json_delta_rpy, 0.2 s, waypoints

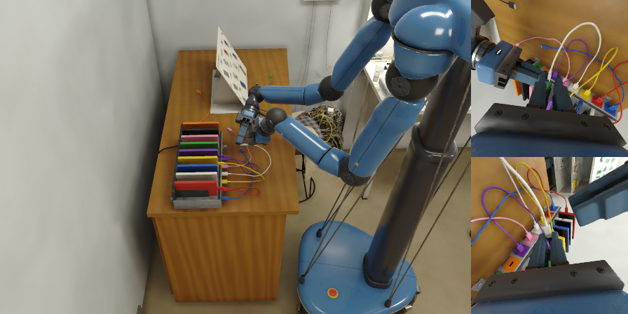R 546 -121 880, 19 86 -47, -9 49 87, 11. L 493 -93 920, 42 -39 -82, -15 86 -49, 18. Base. Camera 342 1067 1915, 13 -72 -68, -99 -17 -1

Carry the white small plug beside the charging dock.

{"right": {"position": {"x": 0.0, "y": -0.3, "z": 0.2}, "rotation": {"roll": -0.1, "pitch": 0.1, "yaw": -0.1}, "grip": 0.00}, "left": {"position": {"x": 0.6, "y": 0.8, "z": -0.6}, "rotation": {"roll": -0.5, "pitch": 0.1, "yaw": 0.0}}, "base": {"forward": -0.1, "left": -0.1, "turn_left": 0.0}}
